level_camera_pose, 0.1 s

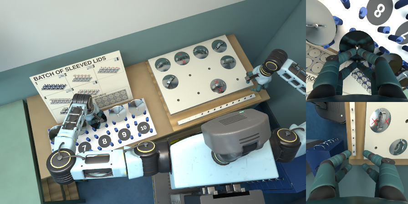R 484 1050 494, 0 100 0, -35 0 94, 25, tips 19 -21 131, 19 21 131, -19 20 131, -19 -21 131. L -294 1168 363, 1 100 0, -64 0 -77, 0, tips 19 7 130, 19 -8 131, -19 -5 130, -19 5 130. Base. Camera 2057, 0 93 36, 100 0 0
R621762373500600500465500594025t500500500i500500500m500500500r500500500 L427792341501600500436500423000t500500500i500500500m500500500r500500500 B500500500

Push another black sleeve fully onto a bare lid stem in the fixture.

R621763374500600500465500594025r500500501 L427794341500600500436500423000t500476486i500536473m500532476r500468476
